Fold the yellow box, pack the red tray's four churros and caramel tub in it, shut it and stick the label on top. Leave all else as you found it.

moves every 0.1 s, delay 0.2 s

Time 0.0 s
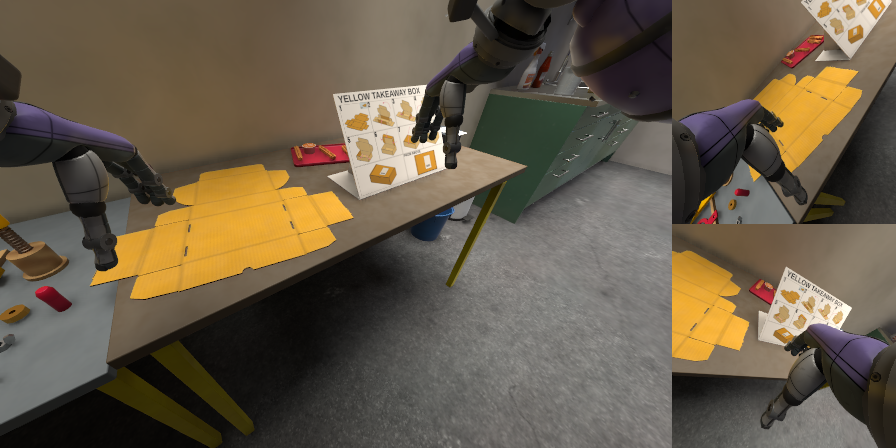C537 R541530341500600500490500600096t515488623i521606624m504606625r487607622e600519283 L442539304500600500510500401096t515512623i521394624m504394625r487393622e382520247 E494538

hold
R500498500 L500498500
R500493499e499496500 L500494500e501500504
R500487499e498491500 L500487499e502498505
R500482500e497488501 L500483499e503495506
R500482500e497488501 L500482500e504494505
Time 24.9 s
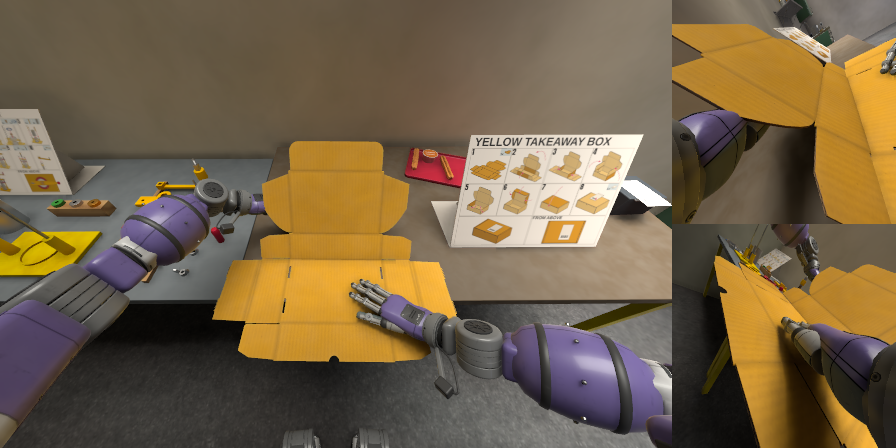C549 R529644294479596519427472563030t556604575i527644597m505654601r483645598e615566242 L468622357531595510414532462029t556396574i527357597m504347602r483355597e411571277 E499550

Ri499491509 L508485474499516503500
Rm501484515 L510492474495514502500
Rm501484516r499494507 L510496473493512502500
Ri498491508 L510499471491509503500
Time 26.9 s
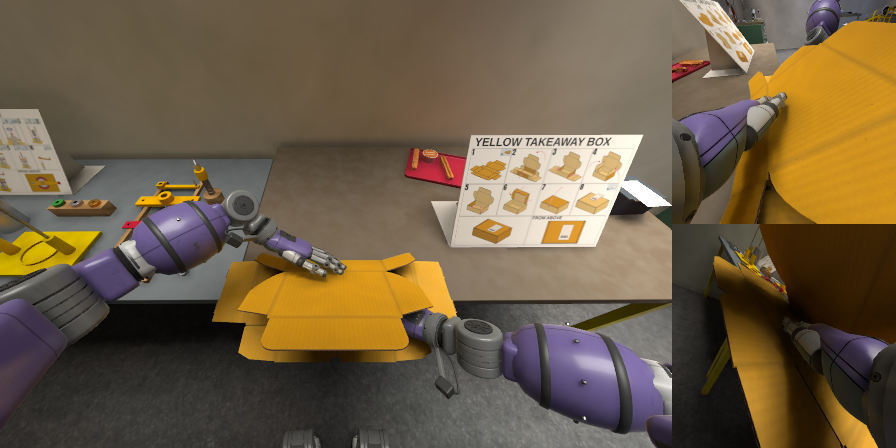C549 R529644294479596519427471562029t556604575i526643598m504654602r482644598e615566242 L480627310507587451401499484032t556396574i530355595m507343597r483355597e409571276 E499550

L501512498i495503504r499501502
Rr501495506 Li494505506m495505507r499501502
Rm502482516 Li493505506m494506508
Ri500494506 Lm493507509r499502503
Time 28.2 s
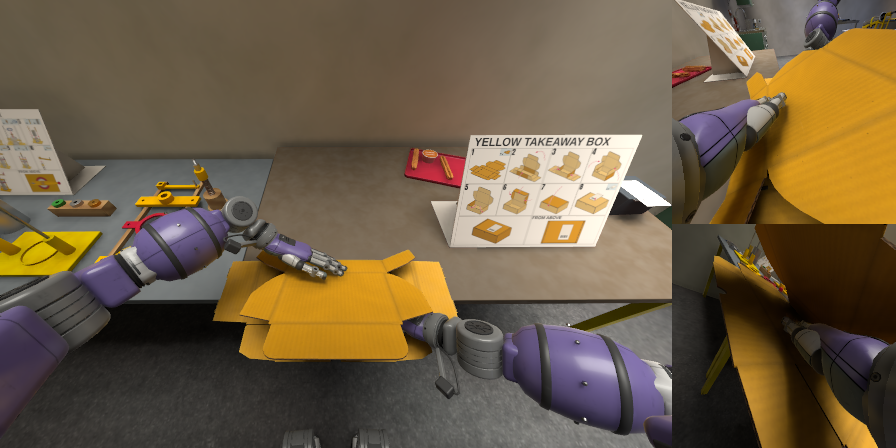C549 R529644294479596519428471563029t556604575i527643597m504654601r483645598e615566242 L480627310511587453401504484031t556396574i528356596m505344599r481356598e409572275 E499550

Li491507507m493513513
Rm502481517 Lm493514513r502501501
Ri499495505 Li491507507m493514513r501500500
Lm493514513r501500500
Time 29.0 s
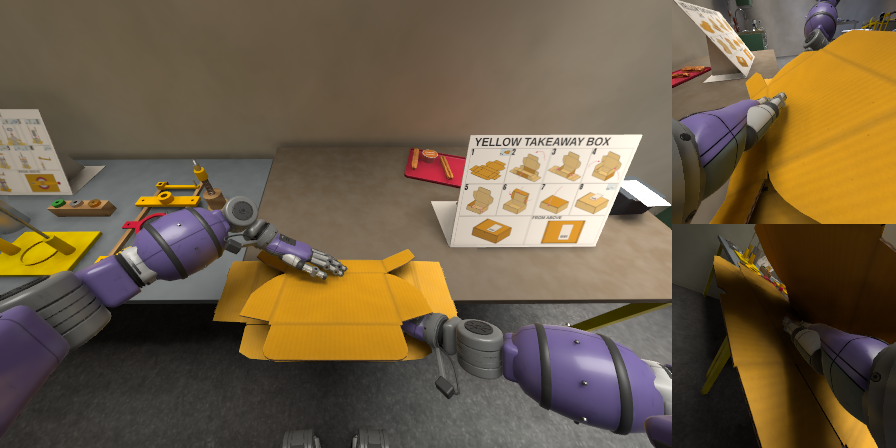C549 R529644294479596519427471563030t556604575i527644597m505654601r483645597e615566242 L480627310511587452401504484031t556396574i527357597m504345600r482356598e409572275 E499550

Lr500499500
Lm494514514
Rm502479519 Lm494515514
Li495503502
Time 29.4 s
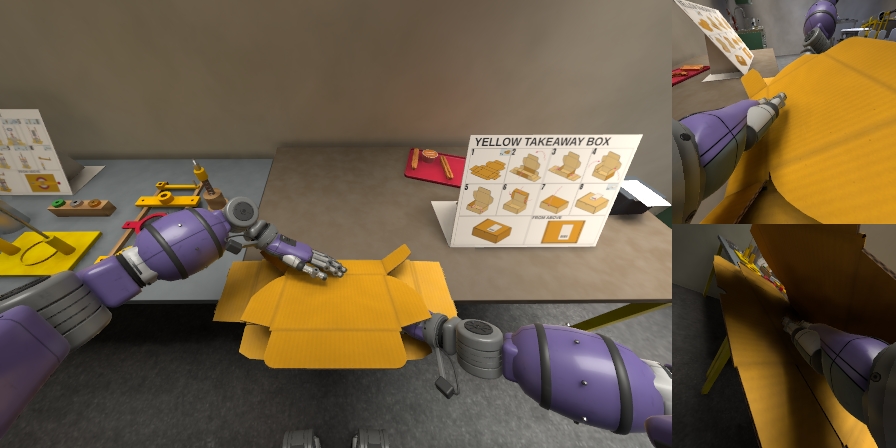C549 R529644294479596519427471563030t556604575i527644597m505654601r482645597e615566242 L480628310510587452401503485029t556396574i521359600m505346602r483354597e409572275 E499550

Li499502502
Li501501501m492513512
Rm501478519 Li502501501
Li502500500e507510496
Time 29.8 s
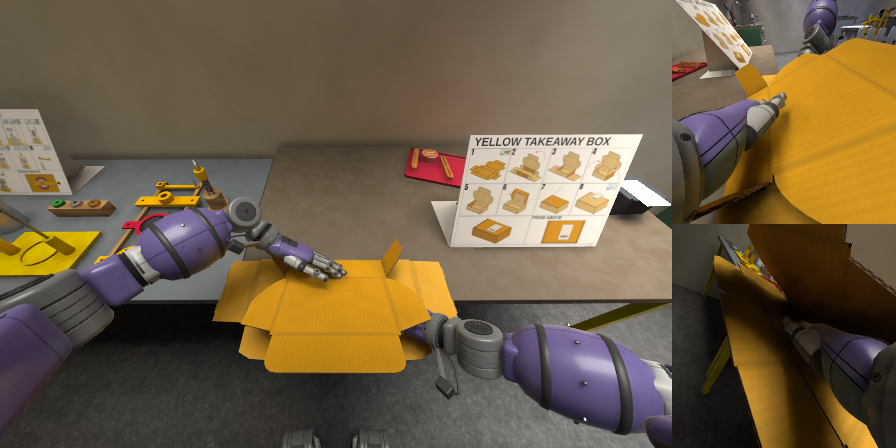C549 R529644294479596519427471563030t556604575i527643597m505654601r482645597e614566242 L480628310508587452401501485027t556396574i520361601m505348603r483355598e410572275 E499550

Li503499500m491512512e511518492
Ri499495506r500497504 Li503499499e512519491
Rm501477519 Li502498498e514519492
Li504497496m490512511e516518492
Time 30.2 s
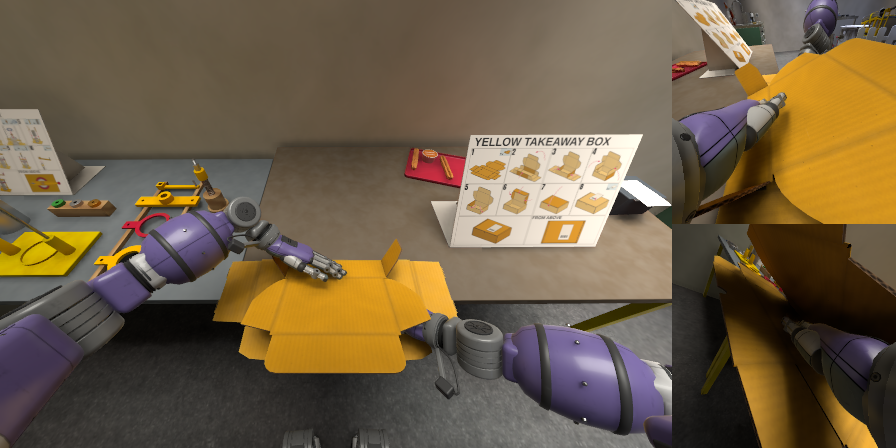C549 R529644294479596519427471562030t556604575i527643597m504654601r482645597e615566242 L480628310508587452401501485028t556396574i523360601m506347603r483355598e413578272 E499550

Rr500497503 Lm490511510e517518492
Rr500497503 L498501502e514511496
Ri500495505m502478519r500498502 L498488506e506501504
Ri500496504r500497503 L497479511499499505500m491511510e502493510
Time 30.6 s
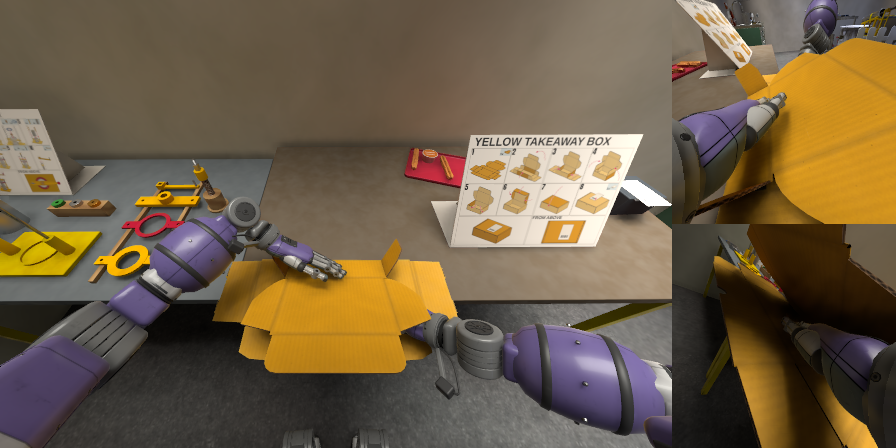C549 R529644294479596520427471562029t556604575i527643597m504654601r482645598e615566241 L480628310508587451401501485029t556396574i526357597m505347603r482355598e418585268 E499550

L497478516501499503500m494512509e501490513
Ri499495505m501477520r500497503 L496482519505500499500m497508506
L492489520510500495500m498504502
L489494521514500493500m500501501
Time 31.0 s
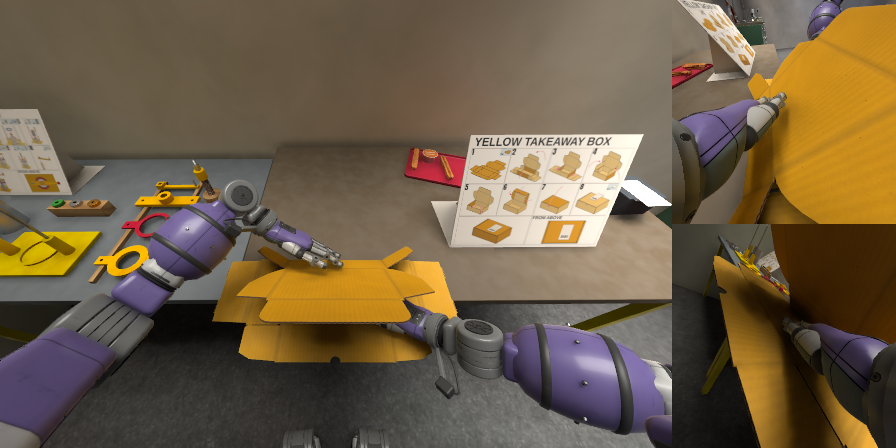C549 R529644294479596519427471562030t556604575i527643597m505654601r482645597e615566241 L479619315507589454401500485023t556396574i526357597m496359613r482355598e419582272 E499550

L489497521516501492500t499500501m503493494r500503503
L490497523516501492500t500500501m505493494
Rm501476520 L490497525515500493500m508490491r500500499
L492496527514499494500m506492493r500498497
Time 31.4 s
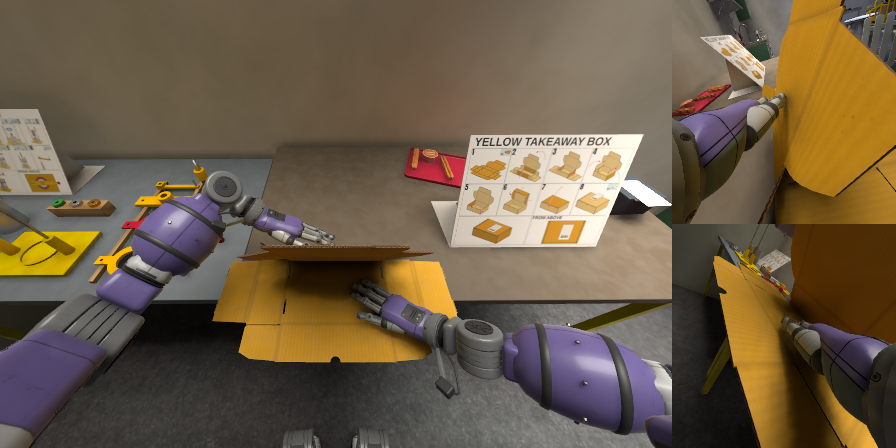C549 R529644294479596519427471562030t556604575i527643597m504654601r482645598e615566241 L475617325518595475402515487025t555396574i526357597m498355610r482357600e416581271 E499550

Ri499496505r500498503 L493496530513498495500
L494497528511497496500t501500500m501497497
L494499523508495498500
Ri499496504r500498502 L494501519505494499500
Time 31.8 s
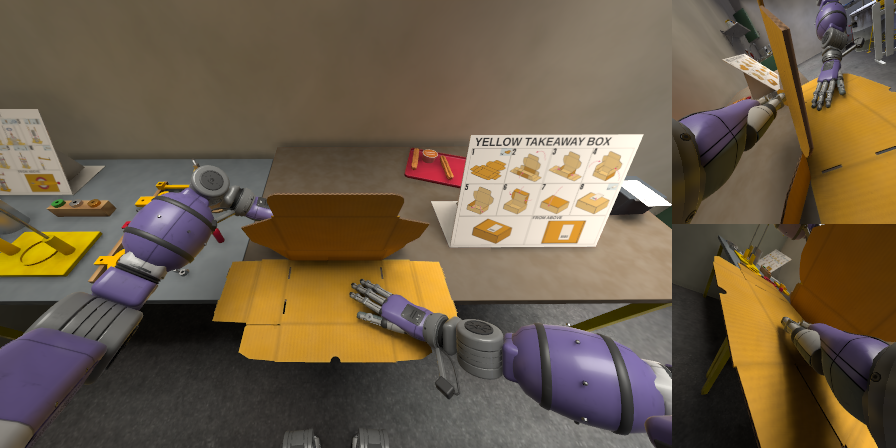C549 R529644294479596519427471562030t556604575i527643597m504654601r482645598e615566241 L473615338526596493404525488029t556396575i526357597m504347603r482355597e416580272 E499550

L495502515504494499500
L495503514503494499500t498499500
Rm501475520 L495503513503494499500
L490503512502494499500
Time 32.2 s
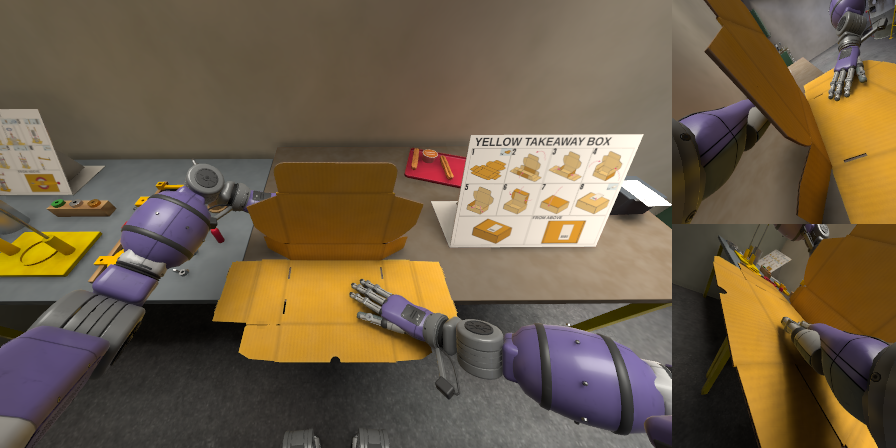C549 R529644294479596519427471562030t556604575i527643597m504654601r482645597e615566241 L470615345528596502406528481030t557397575i526357597m504347602r482355597e417581272 E499550

L482503509502492499500t501500500
L470502504502489499500
L457502499502486498500
L449501497501485498500t499500500
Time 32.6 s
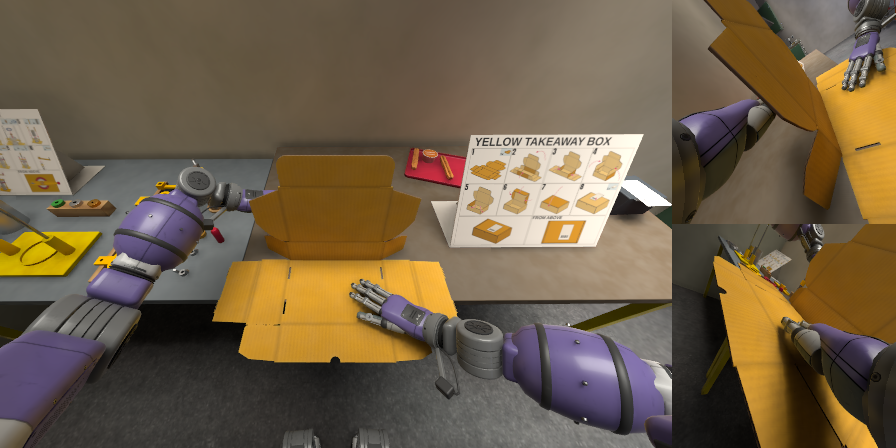C549 R529644294479596519427471562030t556604575i527643597m504654601r482645598e614566241 L462616349528595509409530471030t557397574i526357597m504347602r482355597e414581269 E499550

Rm502475521 L447501496501485499500t498499500
L448501493501485499500
Rr500498502 L451502489501485499500t500499500
L460503478499488501500t500500499
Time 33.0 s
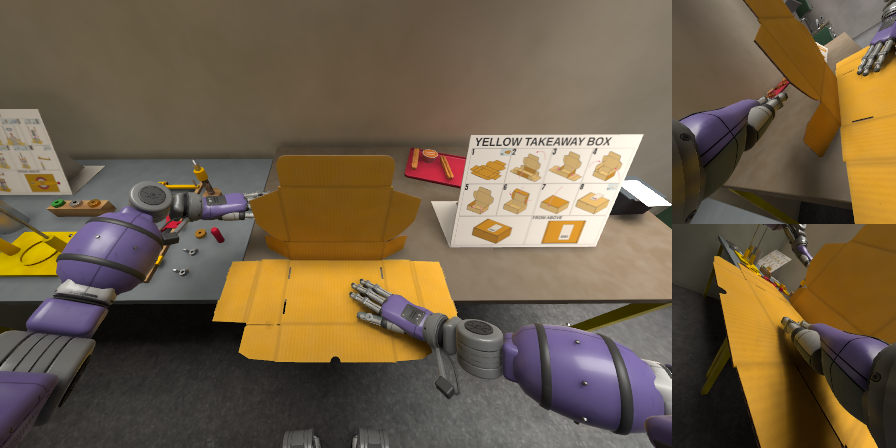C549 R529644294479596519427471562030t556604575i527643597m504654601r482645597e615566241 L440616347528594517419533452030t556396575i526357597m504347602r482355597e404581257 E499550

Rm501474521 L476505462497493503500t501500500
L489505452496497505500e476489452
Ri500496504 L493506448496499505500
L495506448496500505500
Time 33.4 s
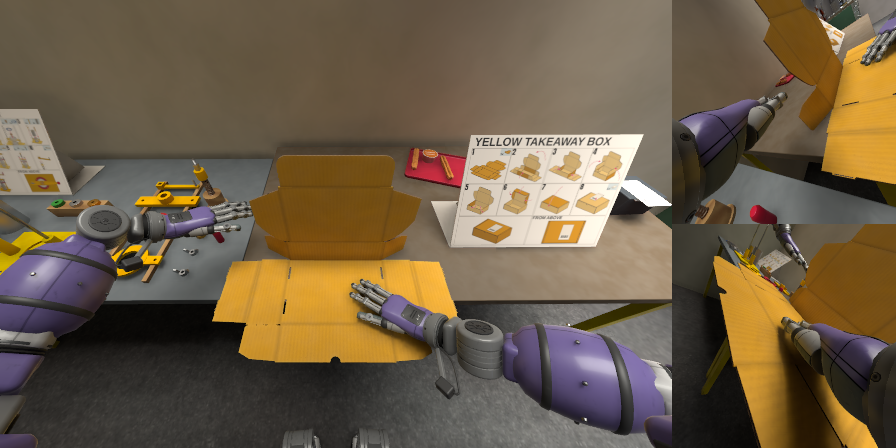C549 R529644294479596519427471562030t556604575i527643597m504654601r482645597e615566241 L428617332522596518425528441030t557397574i526357597m504347602r482355597e394578239 E499550

L497508449496500504500t498499500
L499510449497501502500
L501512448498502501500
L503512448499503500500t500501500
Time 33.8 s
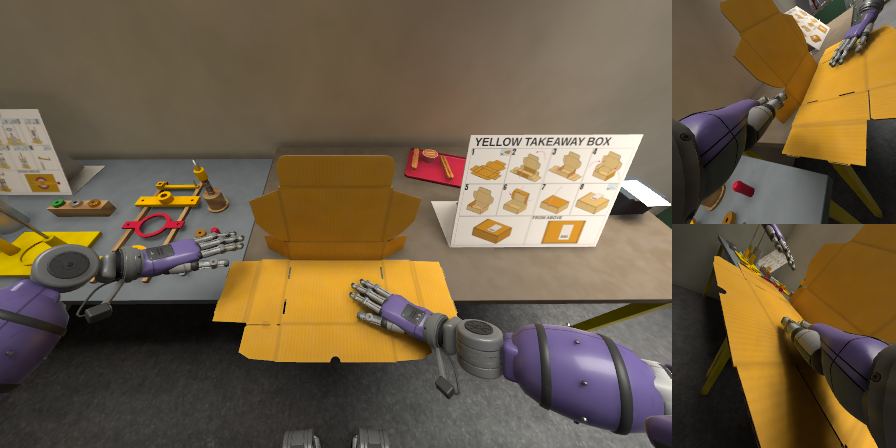C549 R529644294479596519427471562030t556604575i527643597m504654601r482645597e615566241 L425620310516598514423522440029t556396574i526357597m504347602r482355597e388572218 E499550

Rm501474521 L503512449499503500500t501501500
Ri499496505 L503513449499503500500t501500500
Rm501473521 L504513448499503500500
R503510497 L507513449499503500500
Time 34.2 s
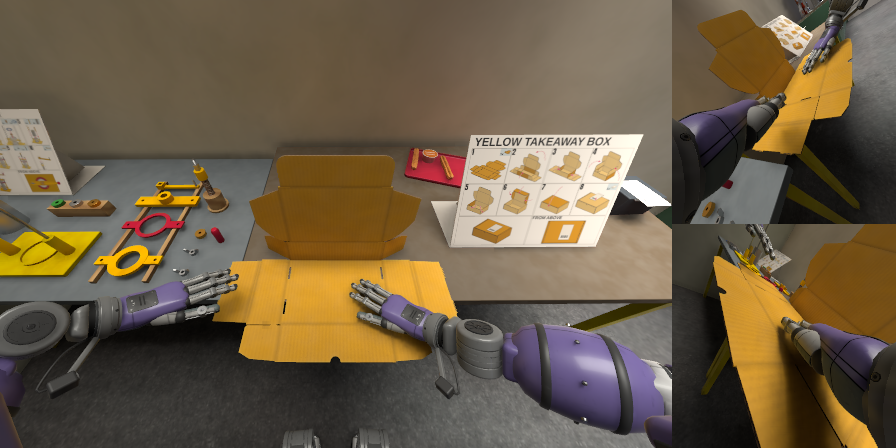C549 R529644294479596519427471562030t556604575i527643597m504654601r482645597e615566241 L426625287516598513421521443030t556396574i526357597m504347602r482355597e392569198 E499550

R503505497i499496504 L511514452499503499500t499500500
R503500497i499497503 L519514455500503498500
R504497497r500501500 L528514459501503498500
R498491504495498494500i500501499m501476518r500501499 L534514462501503497500
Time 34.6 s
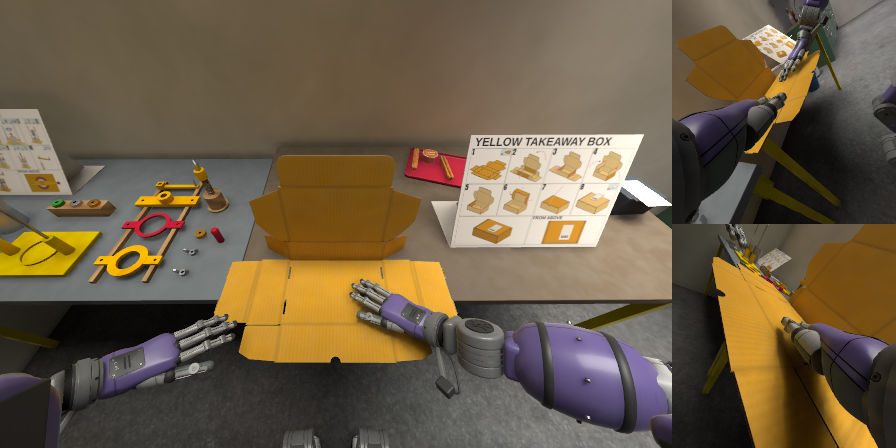C549 R529642293480596518427473563026t556604575i526640600m504650606r482643599e615565242 L431630265518597513419522446029t555396574i526357597m504347602r482355597e402565179 E499550

R488484516494493493500i501503497m501478515r500501498 L536514463501503497500
R480478524493489492500i501503496m500482512 L537519469502502496500
R477474527494487492500m500492506r500501499 L539526480502501495500
R477473526495487493500m500502500 L538531492503501495500
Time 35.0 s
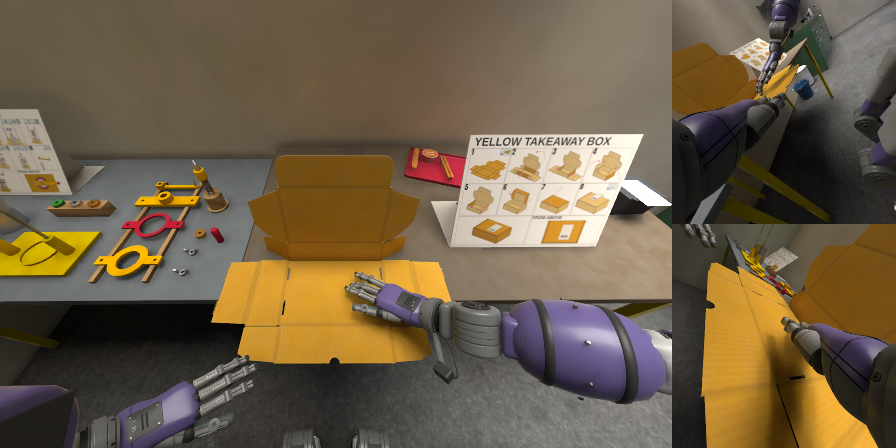C549 R525634299485598512420481557016t556604575i527642598m506628622r482644598e614558256 L447637249523596515418528450030t555396574i526357597m504347602r482355597e414564168 E499550

R477471527496487494500m499518488e476462554 L539535497503501495500
R483478521497491495500m499520485e479467541 L538536500503500494500
R492488511498496498500m499517486 L538536501503500494500
Rm500509492 L530528500502500496500
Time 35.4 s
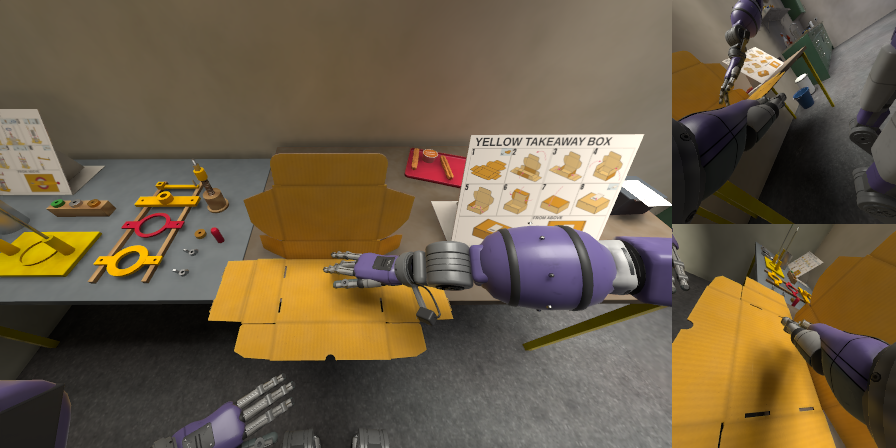C549 R516624309492600505410491543023t556604575i527643597m505641614r482645597e606545276 L464652246531593519420536452030t555396574i526357597m504347602r482355597e425574169 E499550

Rm500507493 L514513500501500498500
hold
L499500500
Rm500502498
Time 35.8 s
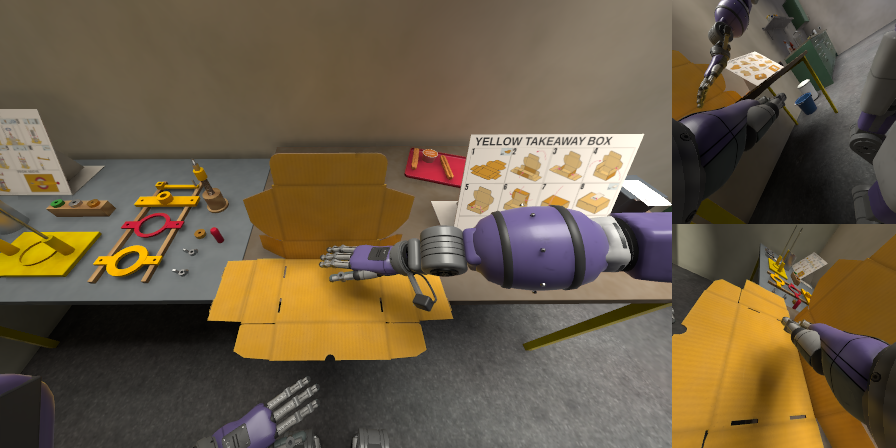C549 R515623310492600504410491542029t556604574i527643597m504653603r482645598e605543278 L472659247535591521422541453030t555396574i526357597m504347602r482355597e431580171 E499550

hold
Rm500502498
R499501499 L499501499
hold
Rm500499500
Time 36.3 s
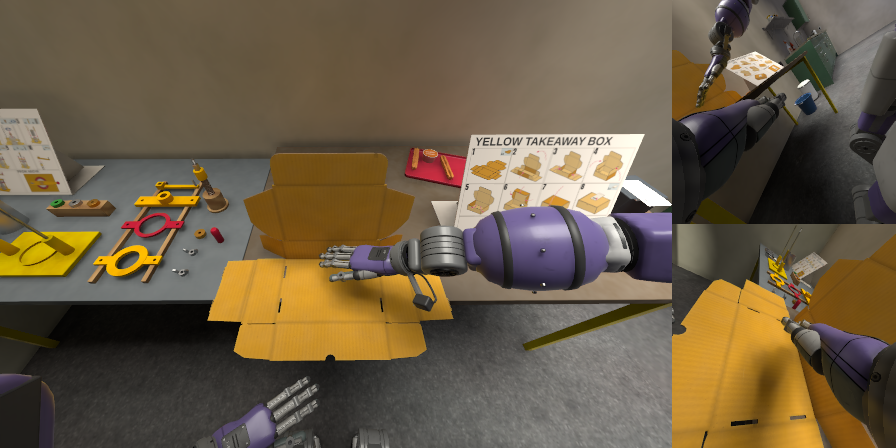C549 R515623310492600504410491542030t556604574i527643597m504655601r482645598e605543278 L472659246535591521421540453030t555396574i526357597m504347602r482355597e431579171 E499550

Rm500499501
Rm500499501
Rm500499501
Rt510492504i499496505m500497503
Rt523467520i497487514m500488510r501494506
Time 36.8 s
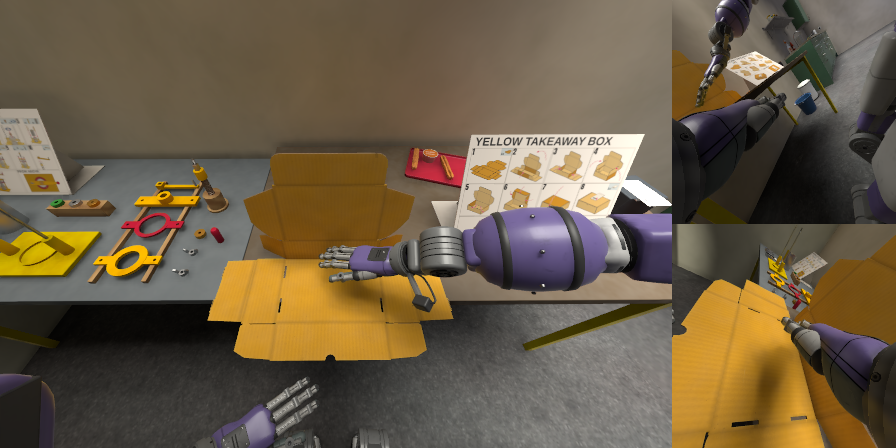C549 R515623310492600504410491542029t556604574i527643597m504654602r482645598e605544278 L472659246535591521421540453030t555396574i526357597m504347602r482355597e431579171 E499550

Rt514437538i495471523m500473518r503485513
Rt480414545i496470521m499469518r504473520
Rt441414531i497480513m499470513r504470517
Rt449444513i499488506m500480507
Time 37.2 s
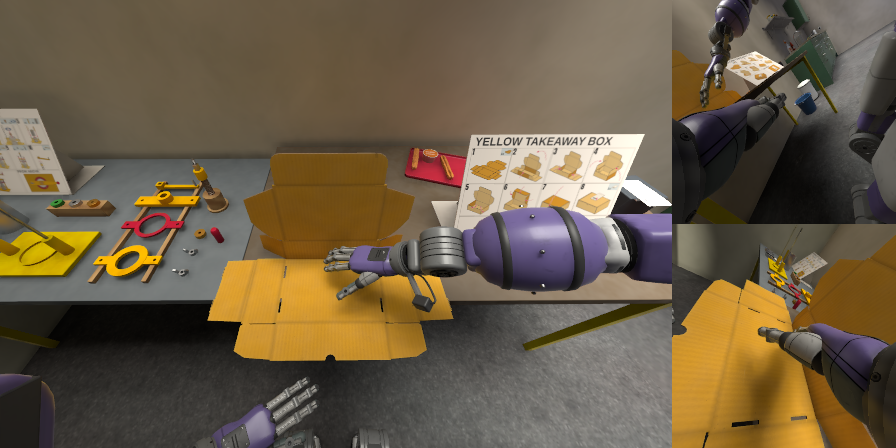C549 R515623310492600504410491542062t572547611i522618618m504629619r485630611e605544278 L472659246535591521421540453030t555396574i526357597m504347602r482355597e431579171 E499550

Rt466471499m500487502r501488504
Rt487489497
R500502501500499500500 L501500502
R497507505499492498500t497498499m500499500 L507500515500498500500
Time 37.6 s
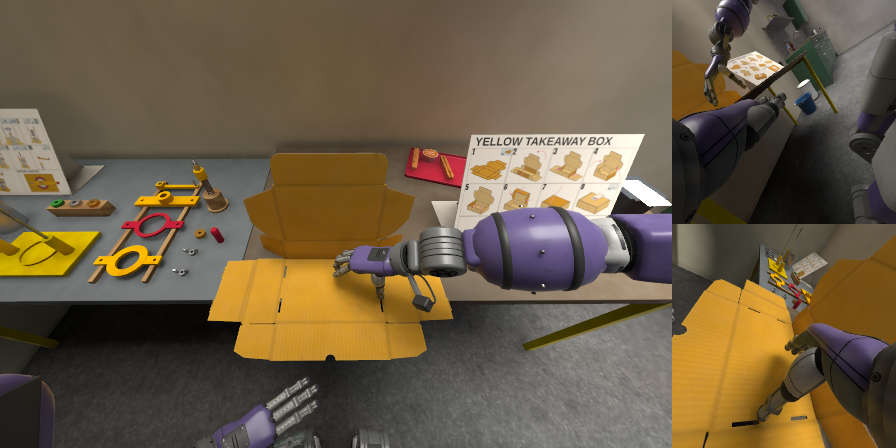C549 R515623310492600504410491542096t518490624i521606624m504607625r487608621e605544278 L472659246535591521421540453030t555396574i526357597m504347602r482355597e431579171 E499550

R494512510499486497500 L514500528500497500500
R493514513499485497500e466474533 L518500534500497500500
R495516512499488497500e467481527 L517500532500497500500
R498516507500493498500e481499513 L511499519
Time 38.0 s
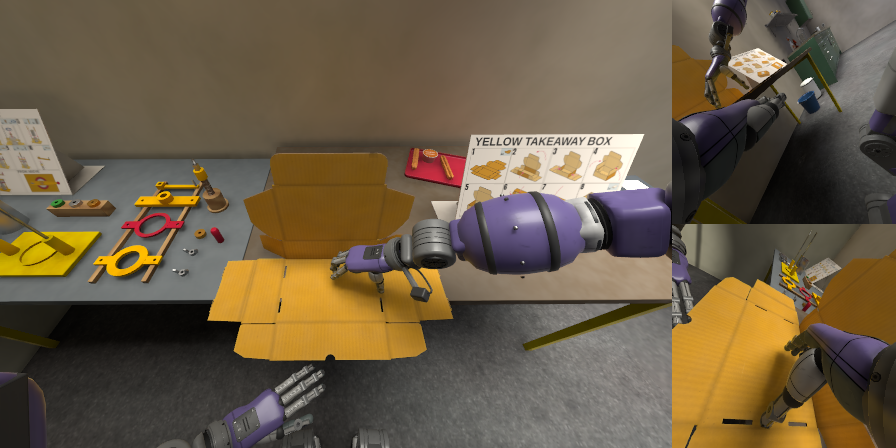C549 R513627313495600501404495527096t515488623i521606624m504606625r487607621e595536288 L477659256534592522423540451030t555396574i526357597m504347602r482355597e433585176 E499550

R500515502e496513501 L504499506
R502514498e502514497
Rt498504502m500502501
Rt498505502
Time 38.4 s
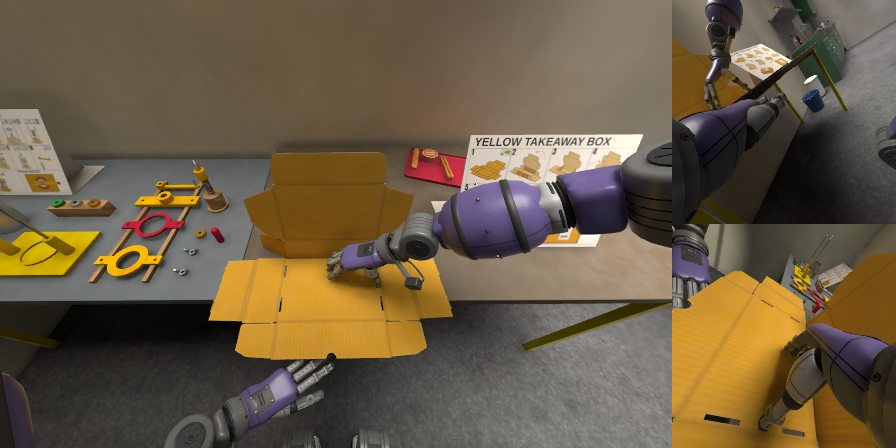C549 R512630316496600502402496521096t517484622i521606624m504605624r487607621e591536292 L480659262533591523424540449030t555396574i526357597m504347602r482355597e434588180 E499550

Rt497506502
Rm499503502
Rt496507502
Rt496507502 L500500502
Rt496508502m498503501 L500500503
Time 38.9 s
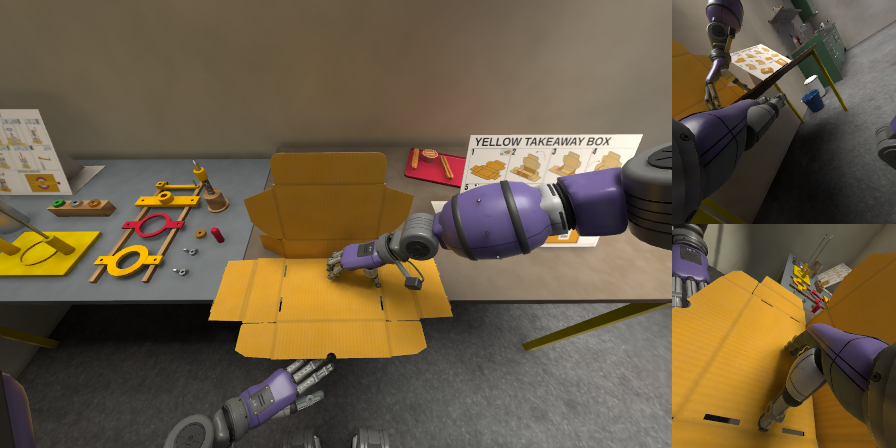C549 R512630316496600502402496521096t517485622i521606624m505605625r487607621e591536291 L480659262533591523424541449030t555396574i526357597m504347602r482355597e434588179 E499550

hold
Rt496508502m498503501
Rt496509502
Rm498503500
